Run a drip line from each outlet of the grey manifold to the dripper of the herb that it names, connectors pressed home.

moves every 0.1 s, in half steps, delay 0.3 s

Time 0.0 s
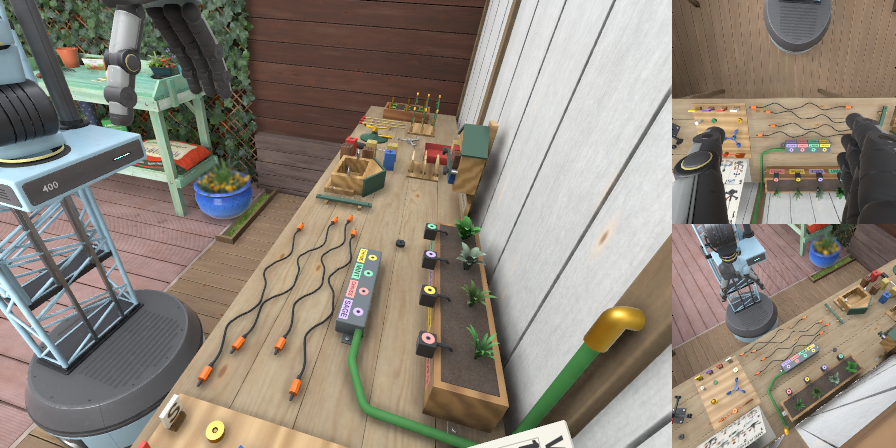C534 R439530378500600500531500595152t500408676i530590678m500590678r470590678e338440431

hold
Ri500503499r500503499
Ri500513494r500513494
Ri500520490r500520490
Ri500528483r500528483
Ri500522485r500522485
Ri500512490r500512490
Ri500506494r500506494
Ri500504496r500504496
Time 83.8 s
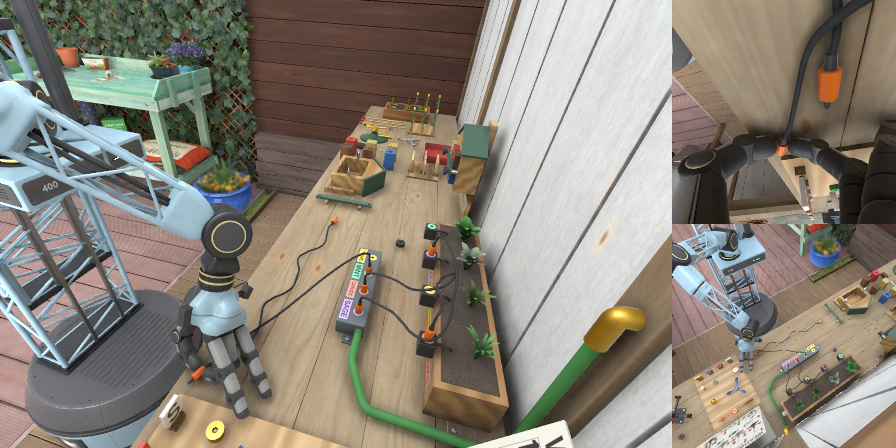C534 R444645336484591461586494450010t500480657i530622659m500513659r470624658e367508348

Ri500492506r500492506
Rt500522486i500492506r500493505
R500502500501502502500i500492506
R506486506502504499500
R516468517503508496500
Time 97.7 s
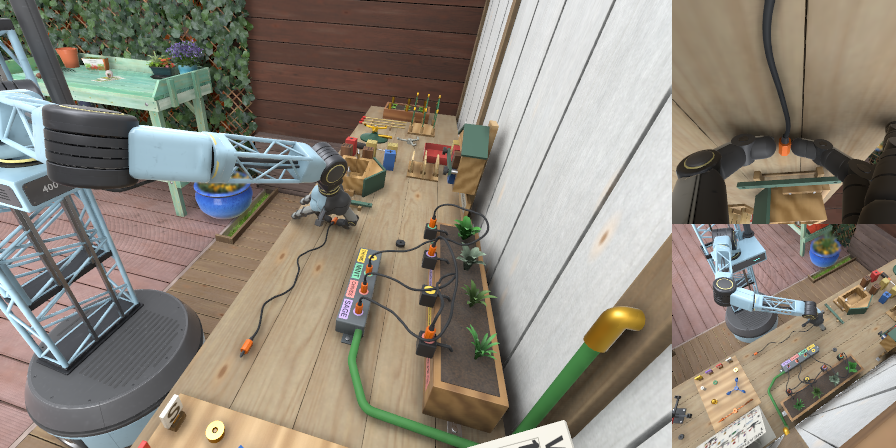C534 R505645466511590541408494538016t500479657i530625656m500517660r470625657e409549370

Rt500507496i500496504m500487492r500497503
Rt500515491i500493506m500475482r500493506
Rt500521486m500467474r500493506
Rt500520487i500492507m500469476r500492506
Rt500522487m500467476r500492506
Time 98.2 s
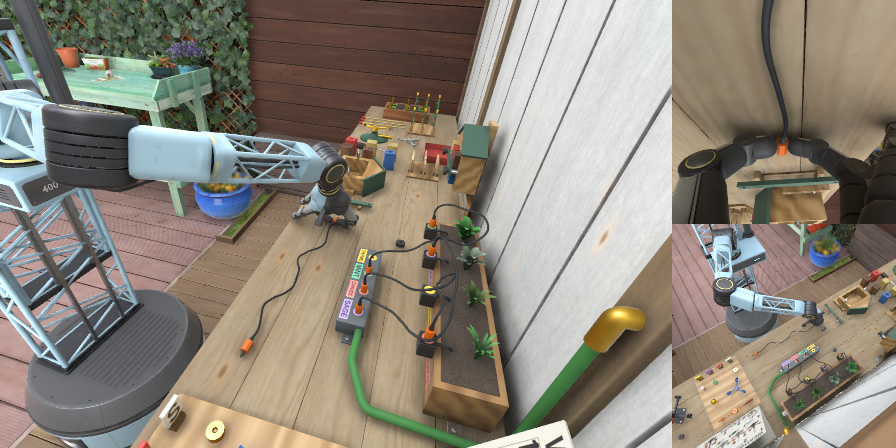C534 R505645466511590541408494538010t500480657i530625656m500514660r470624657e409549370

Rm500467475r500492506
Ri500490508r500492505
Ri500490508r500492505
R502496499497500499500r500492505
R504478495491496500500i500492507r500492505
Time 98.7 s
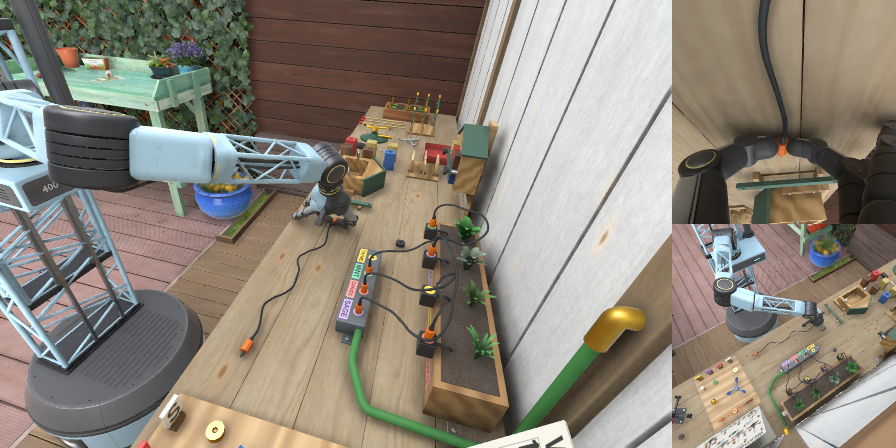C534 R505645466510590541408493538008t500481657i530622659m500513660r470612667e409549370

R515462481477490503500
R526454463461484508500t500520487i500492506m500468475
R538452448448480510500t500517489i500492505m500472480r500497501
R539454442442478511500t500518488i500495503m500470478r500499500
R539456438439478510500t500520487m500467475r500499500
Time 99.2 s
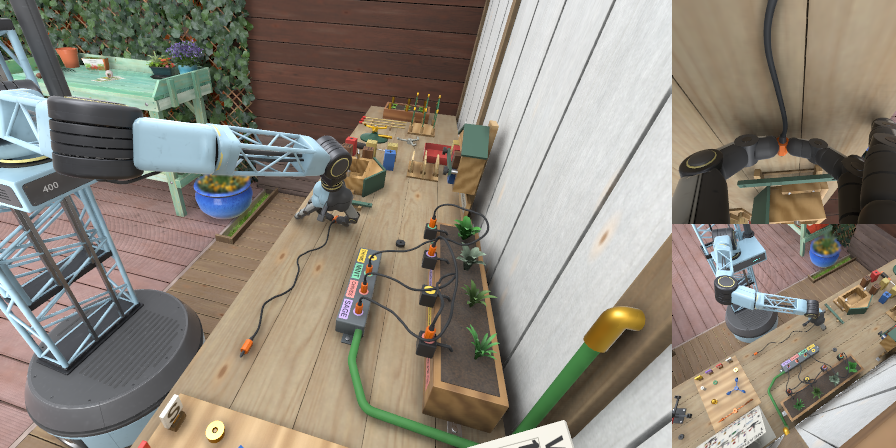C534 R506642464507593535407493535008t500482657i530614666m500513660r470601674e411545373

R538460436439478508500t500521486i500496502m500466473r500498501
R537466434438476506500i500495503r500497501
R534470432437476505500i500495503r500497501
R533476430436476503500i500496502
R533478427436476500500
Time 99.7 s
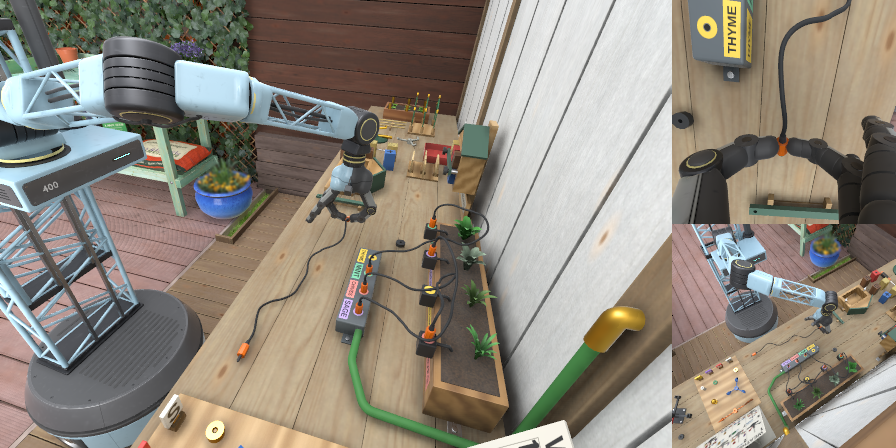C534 R515631448496599489402498518008t500482657i530606671m500513660r470598675e422530398

R531482427437476498500
R530484425438476495500i500498501r500499500
R526486427439474492500
R525488428439474492500
R517496443448478492500
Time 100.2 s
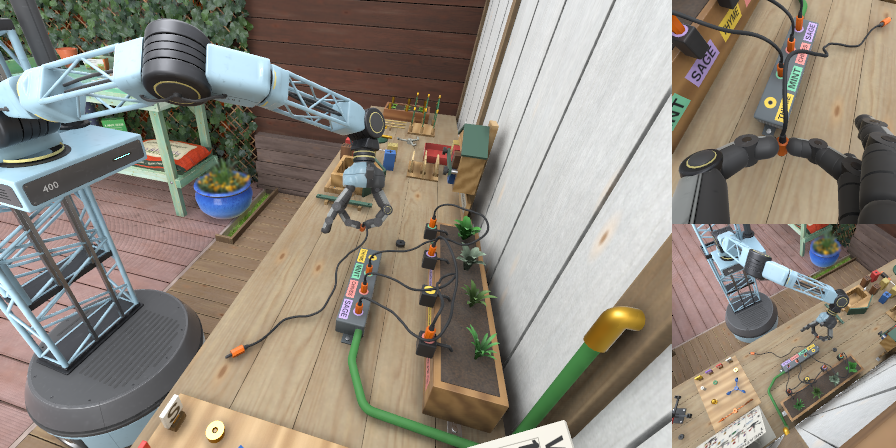C534 R525624427504577436400500494008t500482657i530600674m500513660r470595676e428526421

R511510465461484491500e508518519
R504514486477488494500
R499508494487494498500
Rt500520487i500498500m500468475
Rt500517489i500496502m500472480r500496502
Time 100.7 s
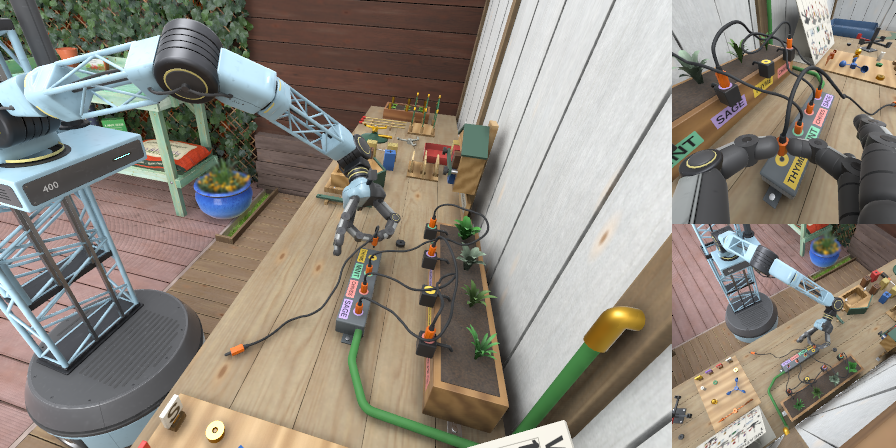C534 R530623412522544413403500476008t500482657i530599675m500513660r470594676e430528427

Rt500514492i500493503m500476485r500493503
R500500500t500511494i500493503m500481488
Rt500510495i500497501m500483490r500499501
R500502500r500503499
R498508501
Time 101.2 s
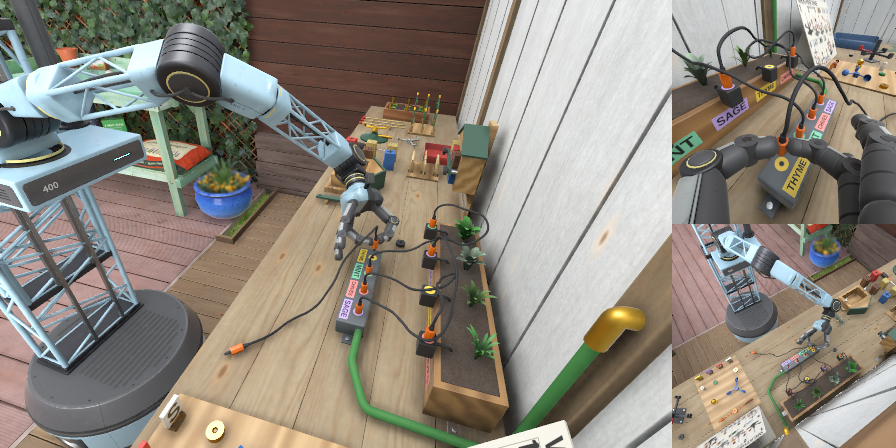C534 R530623412524541412403500474008t500482657i530595677m500513660r470591678e430528427

R498512501498500501500i500502499r500504498
R498514501
R498512501
R500512500
R500514500
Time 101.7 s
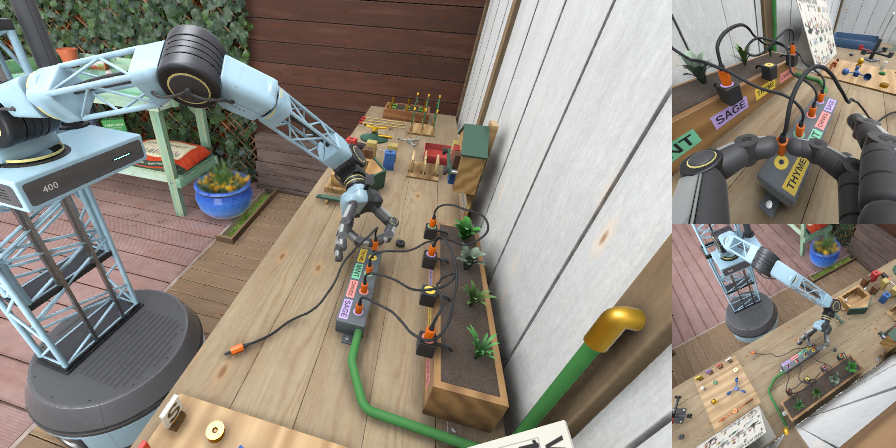C534 R530624412524541412403499474008t500481658i530592678m500513660r470592678e430529428

R500516500
R500514500
R500510500i500501499r500501500
R500508500
hold
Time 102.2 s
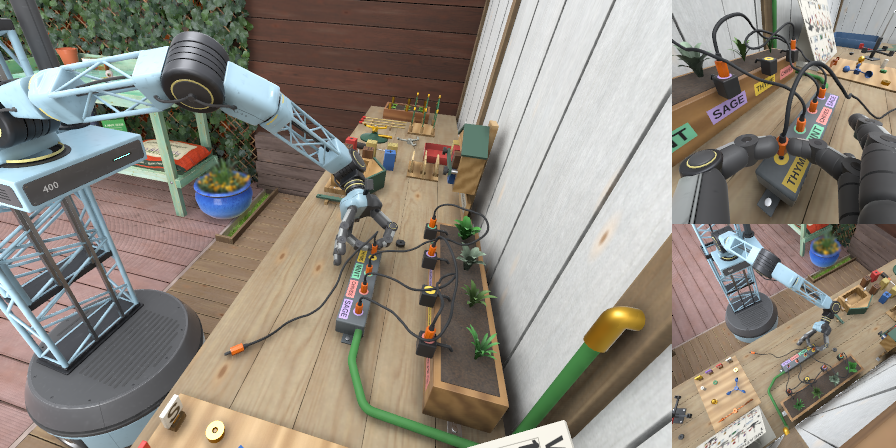C534 R530628412523540412403499474008t500481658i530593677m500513660r470594677e431532428

R498506501t500511493m500481488
Rt500513492i500501500m500478486
R499508503t500516490m500475482
Rt500518489m500472480
R499506503t500520487m500469477
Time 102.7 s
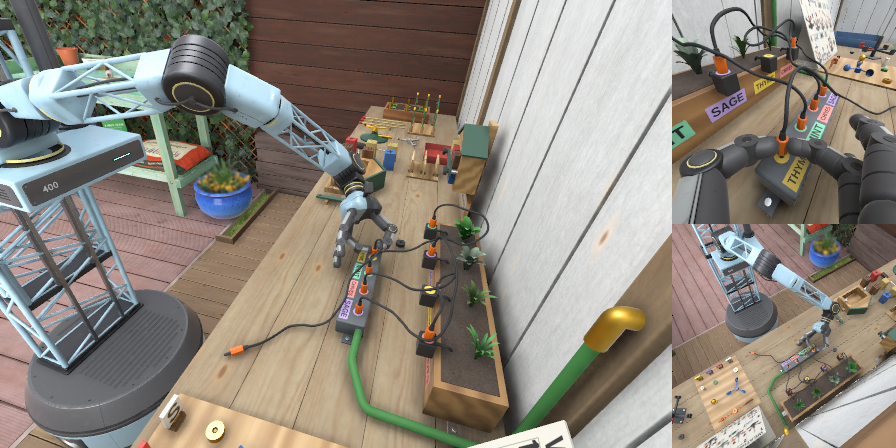C534 R530630412523540411403499474008t500481658i530594676m500513660r470595676e431533428

R499504503t500522485m500467473
hold
Rt500524484m500465472
hold
R499502503
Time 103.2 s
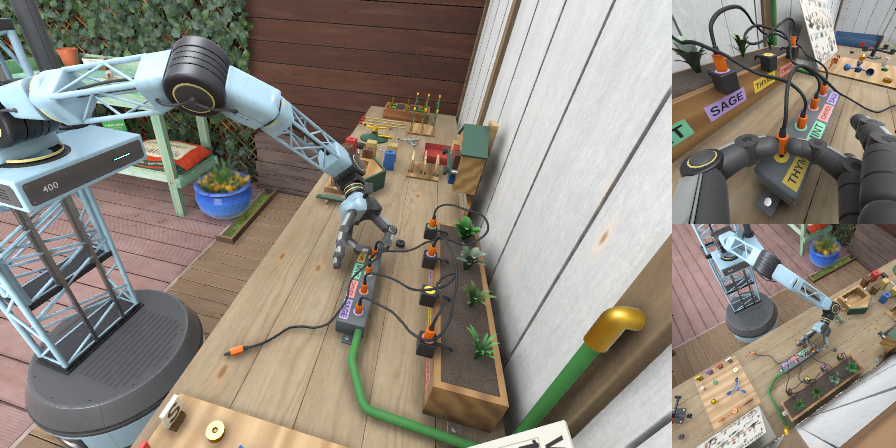C534 R530630412523540411403499474008t500482658i530595676m500513660r470595676e431534428

R499498503
R498490501
R498482501
R499474498t500520486i500498501m500467476r500498501
R501474497t500517488i500493503m500472480r500494502
R501476497t500514491i500492503m500476485
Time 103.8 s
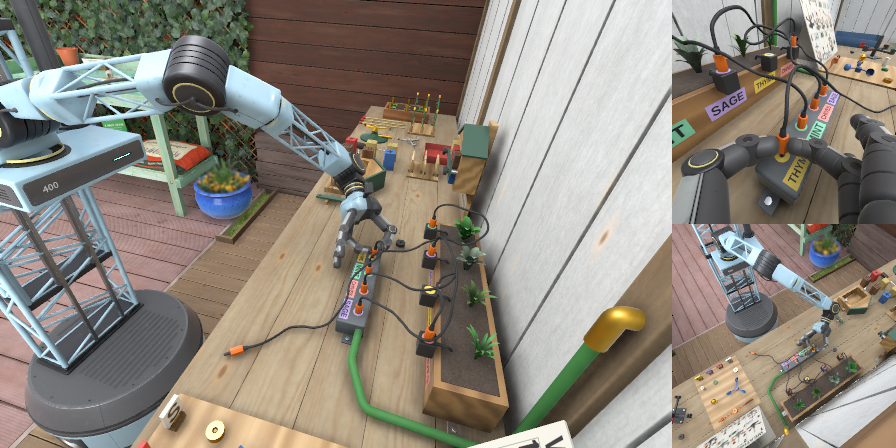C534 R530630412524540412403499474008t500482658i530595676m500513661r470595676e431533428

R501484497t500512493i500495502m500481489
R499490498i500501499m500481488r500501500
Ri500504498r500503499
R500498500
Ri500504499r500503499
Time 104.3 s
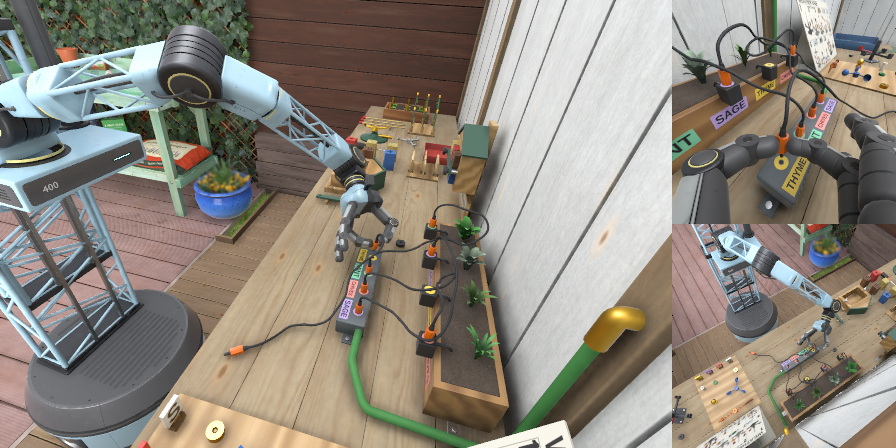C534 R530624412524540412403499474008t500482659i530588679m500513661r470589678e430529428

hold
hold
R498502501495500498500
R499504503486500496500
R500508504481500494500
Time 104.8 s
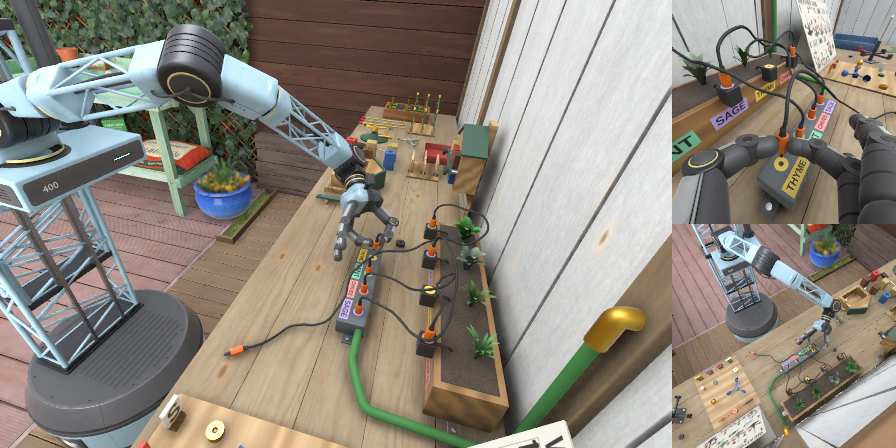C534 R530624412523540412403499474008t500482659i530594677m500513661r470594677e430529428

R498508505481502494500
R497506504481502494500
R497504504481500494500
R499508503482500496500
R499508503484500495500
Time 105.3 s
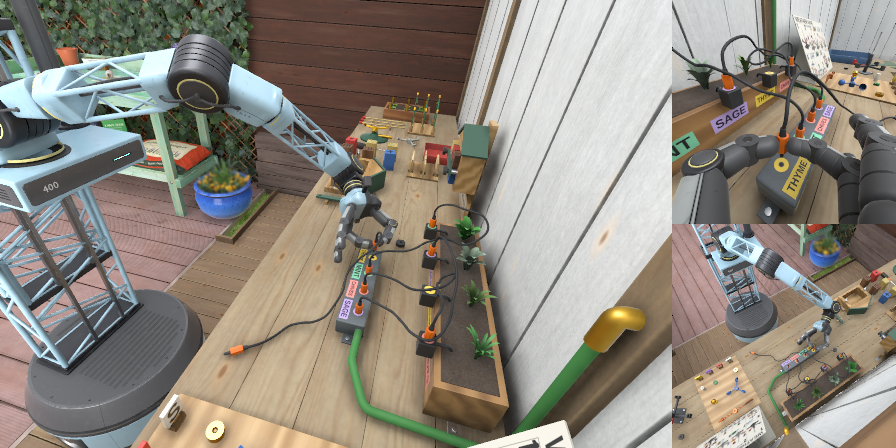C534 R530625412524527407403500475008t500482659i530594677m500513661r470594677e432534434

R498508501489500497500
R498510501
R500512500
R500516500
R500514500
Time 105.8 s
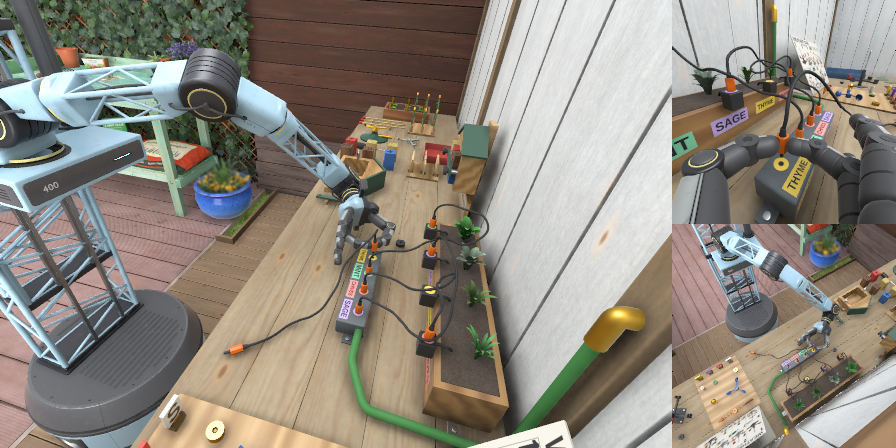C534 R529626413525515404403500475008t500482659i530594677m500513661r470594677e434540438

R500512500
R500510500
R500510500
hold
R499504498t500514491i500501499m500477486r500501499
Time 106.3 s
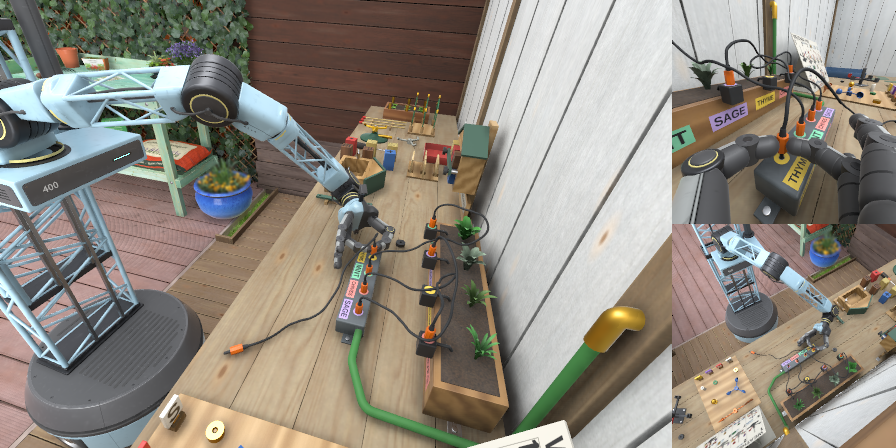C534 R530630413525515404403500475008t500482659i530594677m500513661r470594677e434543439

R499506498t500516489m500474483
Rt500519487m500471480
R500506500t500521485m500468476
R500506500t500523483m500466473
Rm500464471
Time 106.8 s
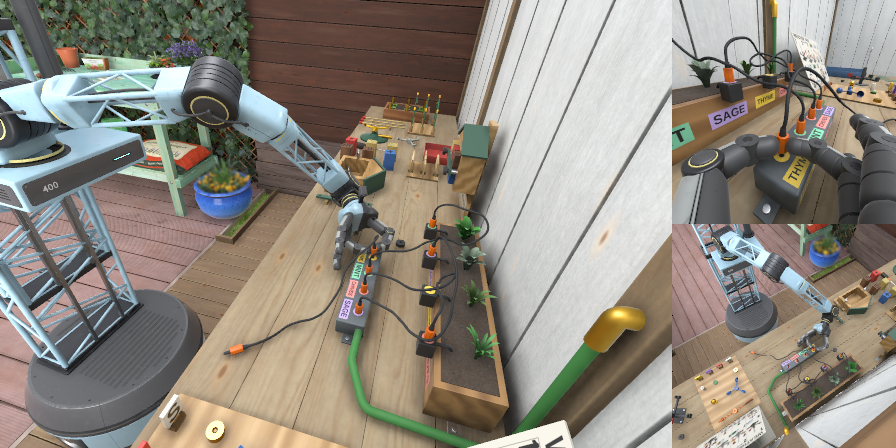C534 R530630413525515404403500474008t500482659i530594676m500513661r470595676e434543439

hold
hold
R498506501
R498508501
hold
R500510500
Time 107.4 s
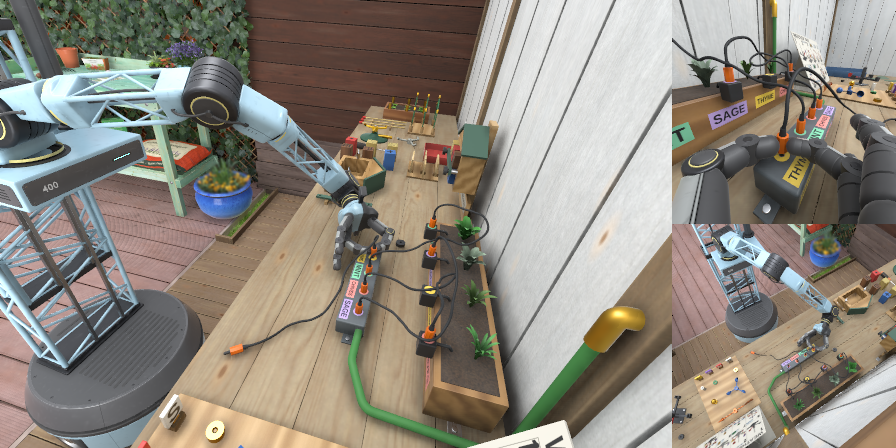C534 R530631413525515404403500475007t500482659i530595676m500513661r470595676e434544439

R500508500
R500510500
R500512500
R500514500
R500514500
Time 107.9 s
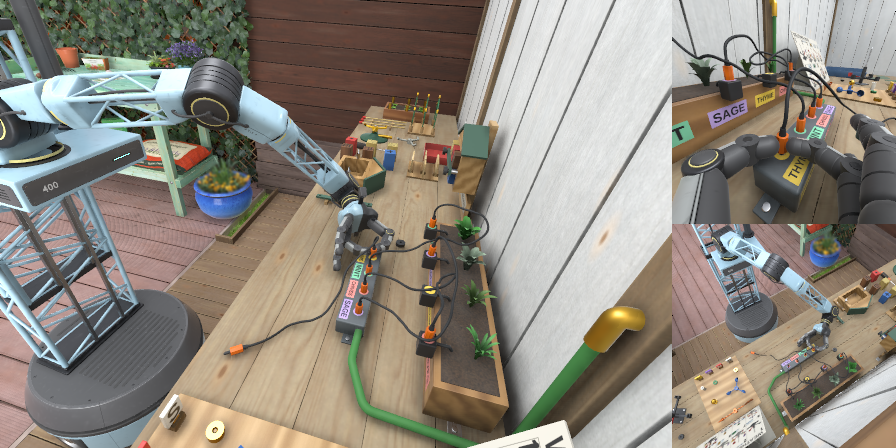C534 R529631413525515404403500475007t500482659i530595676m500513661r470595676e434545439

R500516500
R500518500
R500520500
R500520500
R499516503
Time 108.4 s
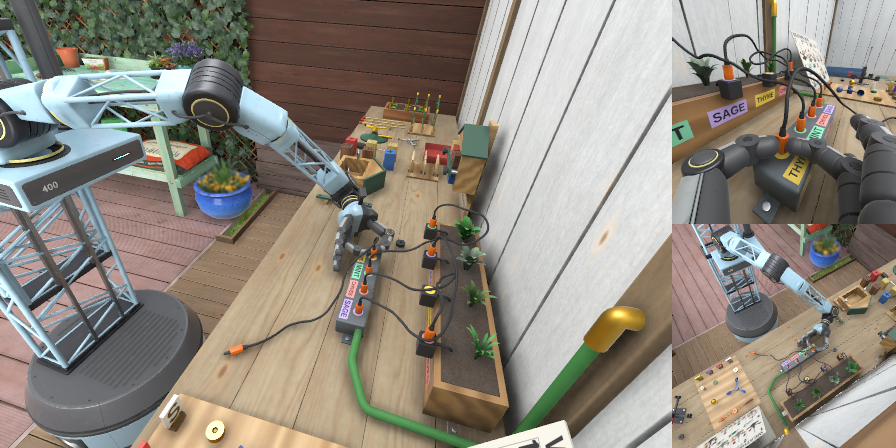C534 R529632413525515404403500475007t500482659i530595676m500513661r470595676e434545439

hold
hold
hold
R498508501
hold
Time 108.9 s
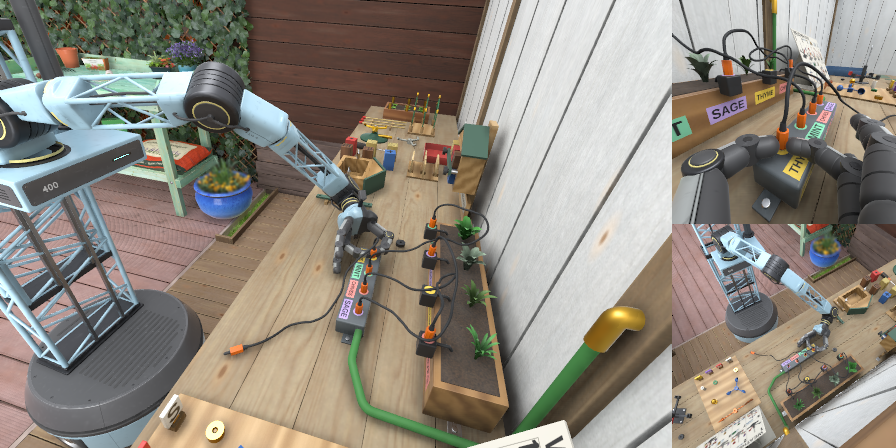C534 R529634413525515404403500475007t500482659i530595676m500512661r470595676e435546440

hold
hold
hold
hold
hold
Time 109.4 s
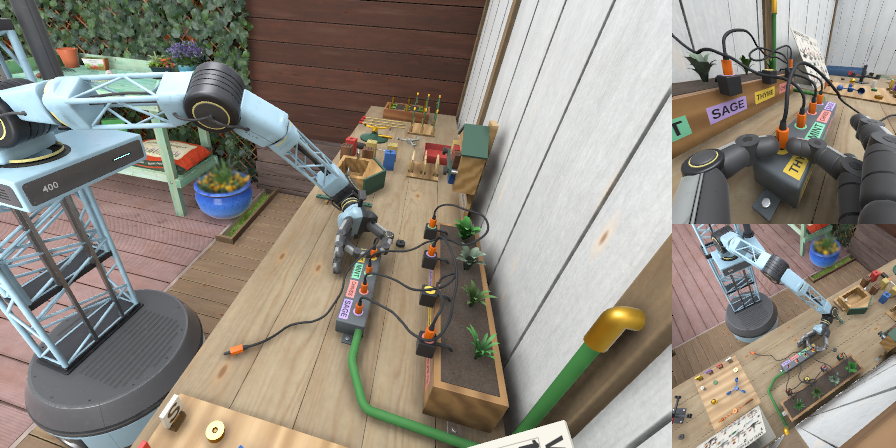C534 R529634413525515404403500475007t500482659i530595676m500512661r470595676e435546440

hold
Rt500522484m500466472
R500504500t500511493m500481489
R500502500t500499500m500499500
R500500500500502500500m500501500
R500498500502502499500t500499500
R501492497510500501500t500499500m500501500
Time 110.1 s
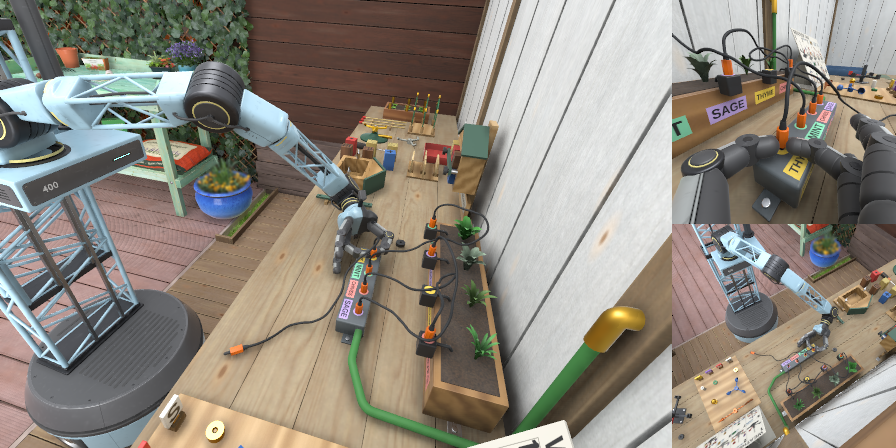C534 R529634413525515404403500475007t500482659i530595676m500512661r470595676e435546440

R502484495519498506500t500498500m500502500
R503476494524500507500t500494500i500504498m500506500r500504498
R503476496526500506500t500491500i500515492m500510499r500515492
R503478496526500506500t500494499i500520489m500508498r500520489
R501482497522500506500t500499499i500519488m500504499r500519488
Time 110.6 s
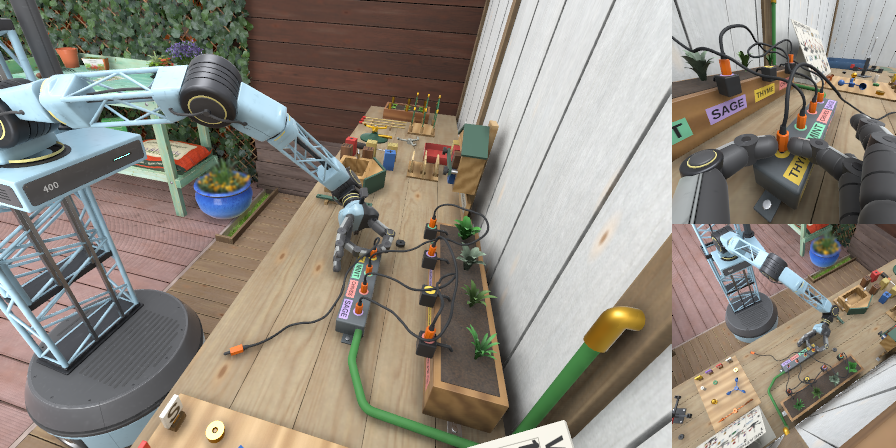C534 R530631413524526407403500475013t500479659i530595676m500516662r470596676e433540435

R503488496514500504500i500514490m500500499r500515489
Ri500510492m500499500r500510492
R500500500i500507494r500507494
hold
Rt500501500i500503498m500498500r500502498
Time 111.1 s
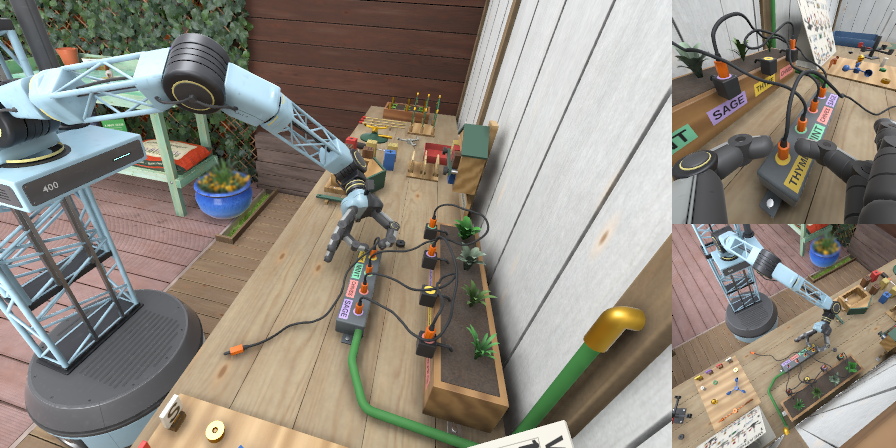C534 R530628412523541412403500475025t500475658i530619662m500523660r470619661e431533429

R502498495t500505500m500495500
R501496490
Rm500495500
Rt500503500m500495500
R500500500t500503500m500495500
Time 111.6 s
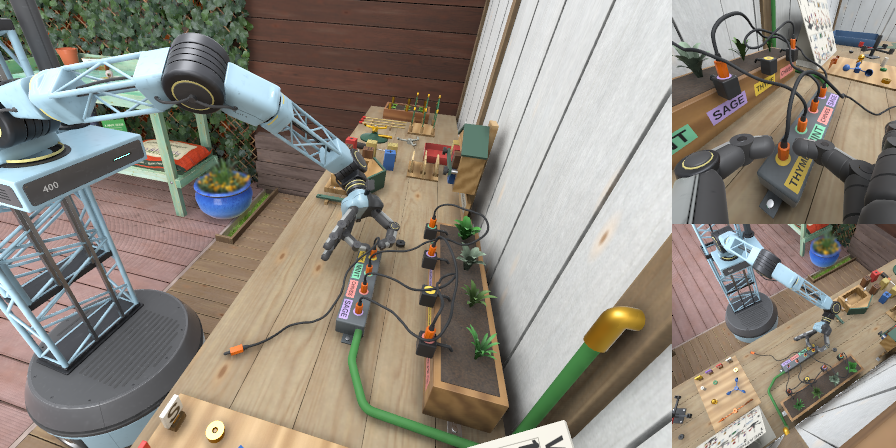C534 R530628411523541412403500475019t500478658i530625657m500519660r470624657e431532428

Rt500503500m500495500
Rt500504500m500495500
Rt500504500m500501500
Rt500500499m500499499
Rt500507495i500498502m500486491r500497503
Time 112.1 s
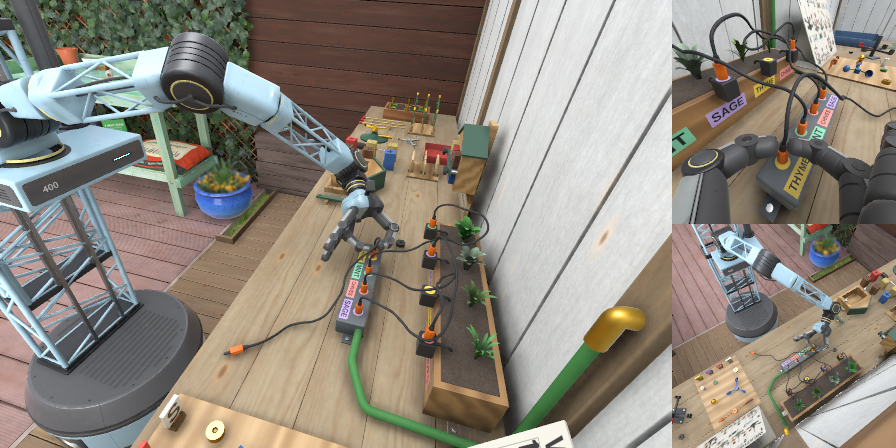C534 R530628411523541412403500475007t500482658i530625657m500513660r470624657e431532428

Rt500515490i500494505m500472481r500494505
R500504500t500521485i500492507m500466473r500493506
R501506502t500519488i500492506m500470478r500492506
R499508503t500520487i500492506m500467475r500492506
R499510503t500520487i500492506r500492506
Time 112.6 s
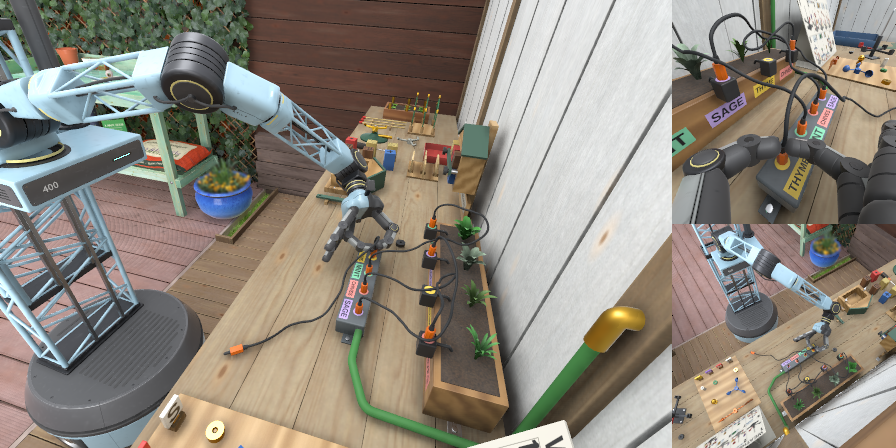C534 R530628410523541412403500475002t500485656i530620661m500510659r470620661e431532428

R499514503t500521487i500492505r500492505
R500516504i500492505r500492505
R500518504i500493504r500492505
R499520503i500492504r500492505
R499522503i500493504r500492504
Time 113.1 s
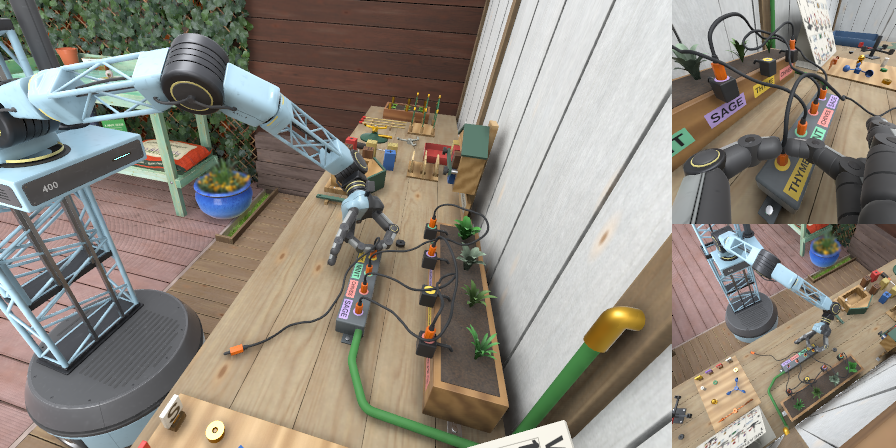C534 R530628410523541411403500475001t500486656i530609669m500510659r470609669e431533428

R499524503i500493503r500493503
Ri500494503r500495502
Rm500466474r500496502
R499516503
hold
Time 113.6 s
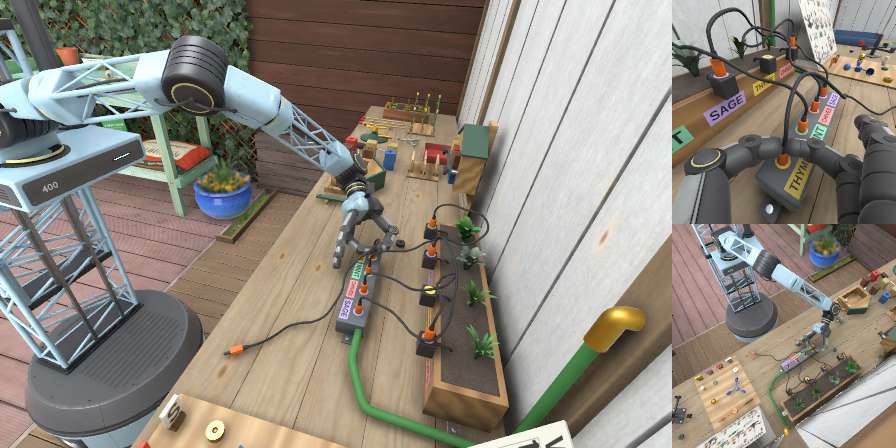C534 R531629410523541412403500475001t500486656i530598675m500510659r470597675e431534428

hold
R499510503
R499504503
R499500503
R499498503
hold
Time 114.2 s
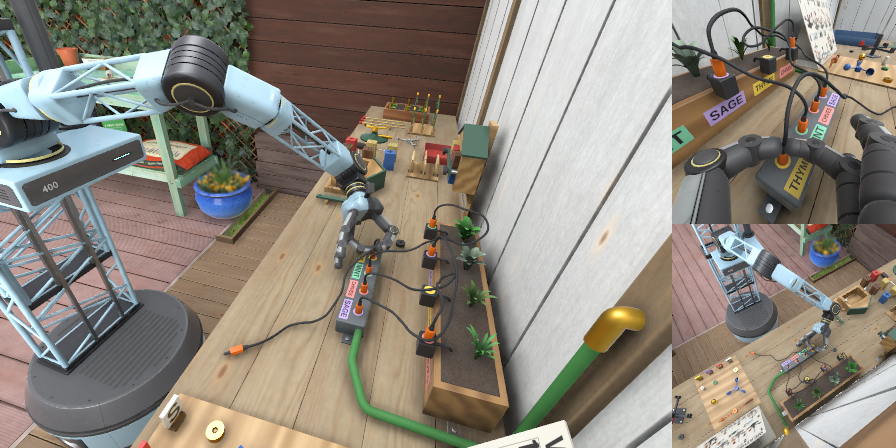C534 R530629410523541412403500475001t500486656i530595676m500510659r470594677e431534428

hold
Rt500519488i500502499m500469477r500503498
Rt500507494i500514492m500485489r500515492
Rt500494500i500522487m500505499r500521488
Rt500489501i500522486m500513500r500520488
Rt500489502i500516489m500515501r500516489
Ri500510492r500512491
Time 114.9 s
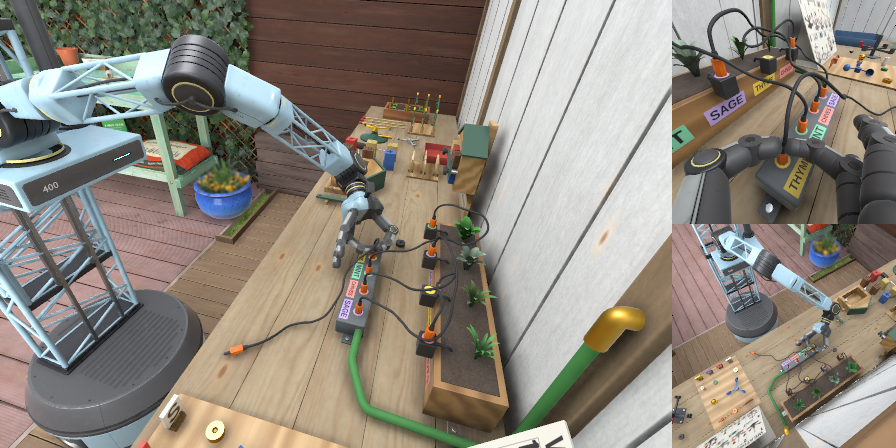C534 R530629411523541412403500475003t500484657i530607670m500511659r470607670e431533428

Rt500497501i500506495m500504501
hold
Rm500499500r500502498
Rm500499500
R498494508503498501500m500499500
R494488522504496503500
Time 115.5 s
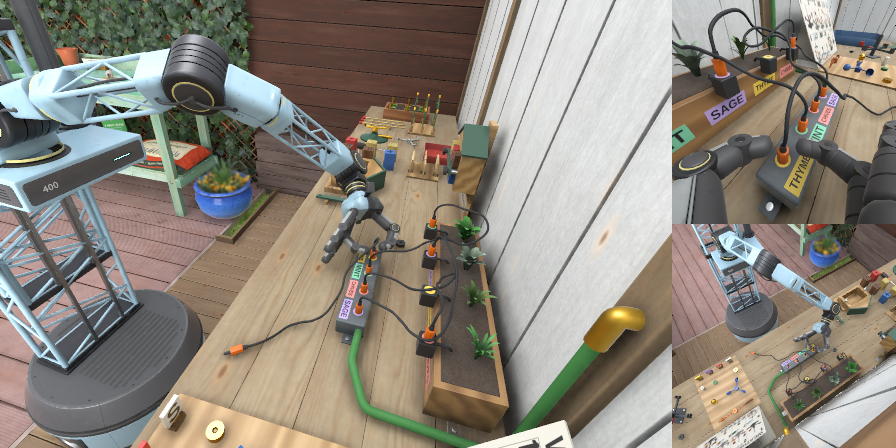C534 R530629411523541412403500475026t500475658i530624657m500524660r470623659e431533428

R476478527510488510500
R450472520519478519500
R427470496526470527500
R419478469528466530500
R421490450530466534500e418410378
R420494441528466535500e415422385
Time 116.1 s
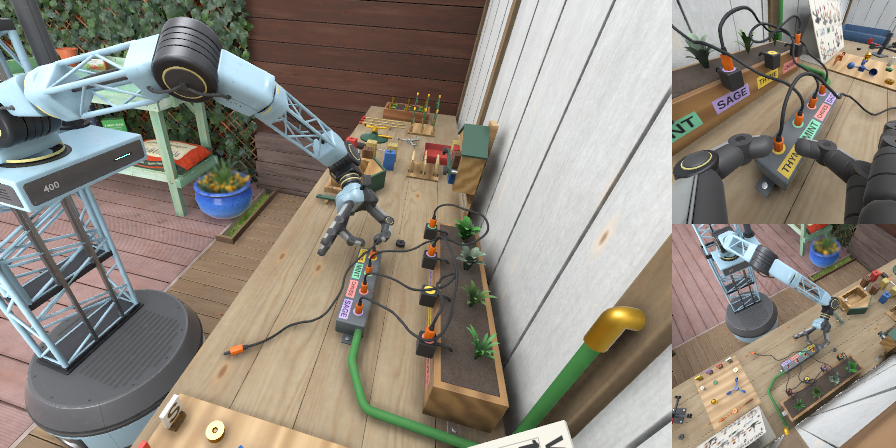C534 R526626416527549417406495467025t500475658i530624657m500523660r470623659e427523423

R422496435526466536500e414418412
R423500433525464539500e414430421
R424504427526464540500
R426508422524464540500
R429508420521466539500
